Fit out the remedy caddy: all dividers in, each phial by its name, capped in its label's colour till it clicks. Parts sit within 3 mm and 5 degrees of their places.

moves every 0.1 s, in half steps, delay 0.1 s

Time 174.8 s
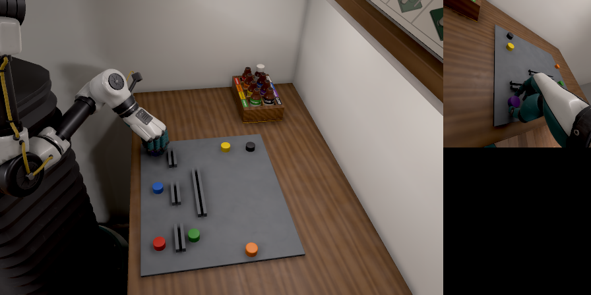C542 R458678445500600500594500465013t515528625i515567625m507544574r490540565l478539559e394641386

Rm500500497r500500497l501501497
Rt501514496i502486496m500500497r500500497
Rm500500497r500500497l500500498
R500498504m500500497r500500497l500500498
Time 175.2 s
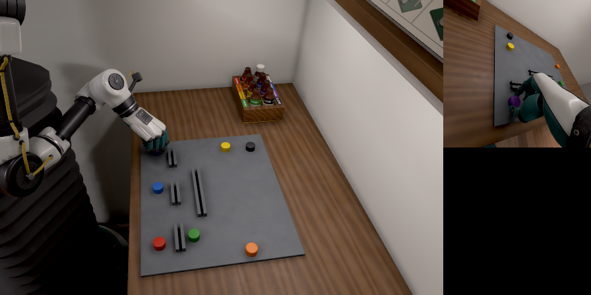C542 R458678445500600500594500465011t515529624i516566625m507544569r490540561l479540555e394641386

R502498505i501486496m500500497r500500497l500500498
R502498505
Rm500500497r500501498l500501498
hold
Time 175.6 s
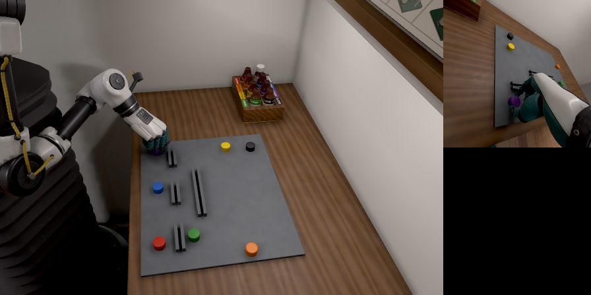C542 R459678446500600500594500465011t515529624i515566625m507544566r491540558l479540553e394641386

hold
R500474504500496500500m500501498r499501499l500501499
R504448506500490500500
R519422519500480500500
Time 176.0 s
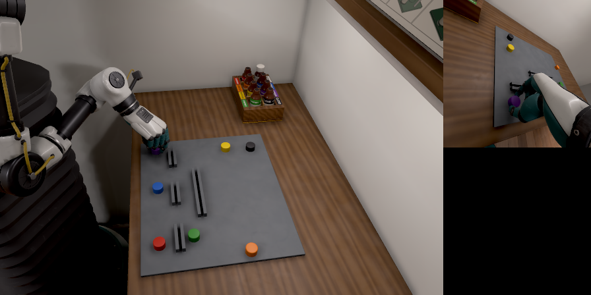C542 R459675446500600500594500466011t515529624i515566625m507545563r490541557l478542551e395641386

R537414533500472500500r500502499
R562418550500466500500
R579434561498464499500
R590452571498462499500
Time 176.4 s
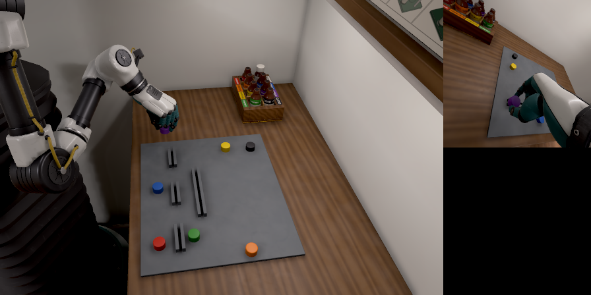C542 R467660452500600501599500485012t515529624i515566625m507545562r490543556l478542551e412639385

R594468575500464500500
R593478577503464499500
R595484578503464499500
R597488579503464499500
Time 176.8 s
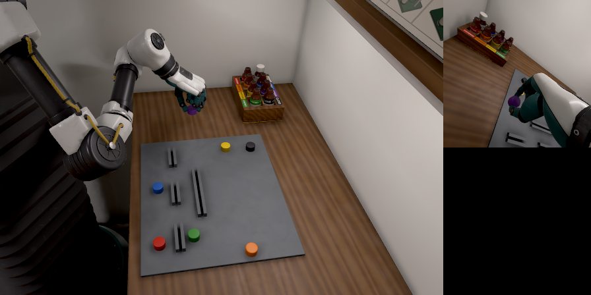C542 R486654466500600500600500510012t515529624i515566625m507545562r490543556l478542551e439629388

R597488579503464499500
R598488577503464499500
R598488577501462498500
R598490577501462498500
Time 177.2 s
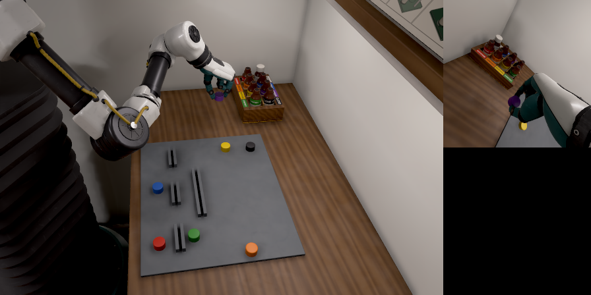C542 R506652481499600501594501534012t515529624i515566625m507545562r490543556l478542551e450624399

R595490578503464499500
R595490578504464497500
R594490575504464497500t500513496
R588492570501466498500
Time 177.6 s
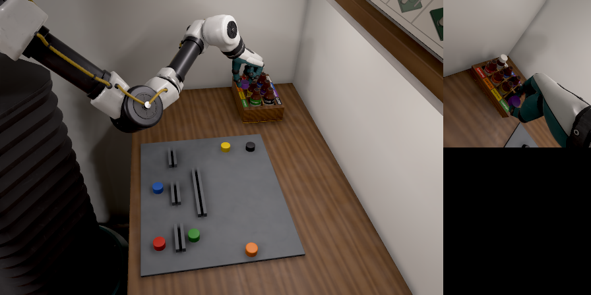C542 R525650496499600501583500556012t515529624i515566625m507545562r490543556l478542551e455623418

R578492562501470498500
R561494552501476498500
R543494540502482496500
R519496523501490498500
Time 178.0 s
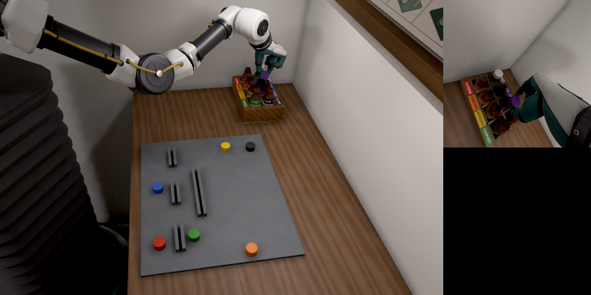C542 R541649507498600502571500570012t515529624i515566625m507545562r490543556l478542551e460613440

hold
R496498500501498498500
hold
hold
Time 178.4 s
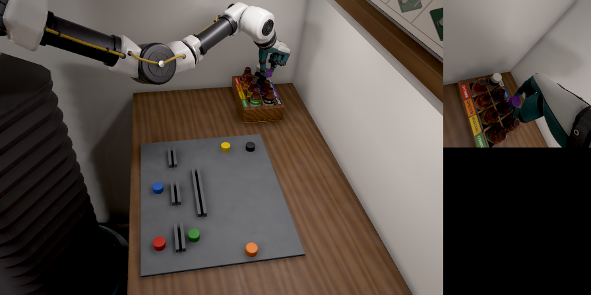C542 R542649509499600502569499573012t515529624i515566625m507545562r490543556l478542551e461609446

R498510499499500502500
R498522495498500504500
R498526495498500504500
R498520495
